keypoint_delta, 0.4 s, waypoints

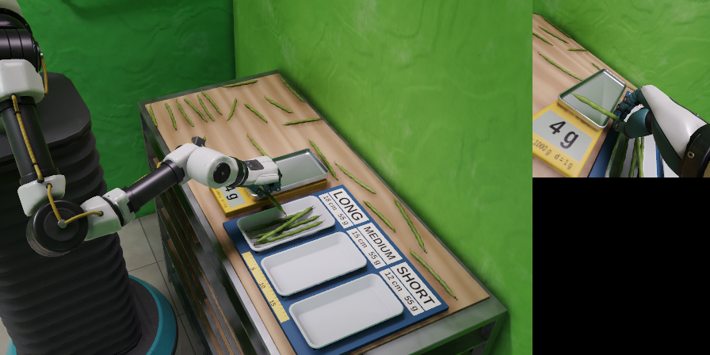R -4 884 999, 16 96 24, 81 -27 52, 7, tips 15 36 125, 24 57 126, 6 58 125, -10 40 63, -22 39 57. Base. Camera 966, 0 65 76, 100 0 0

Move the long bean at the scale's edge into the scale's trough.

R532488571452502447443518439t501504499i500498499m500499499r500501499l500500499 B500500500
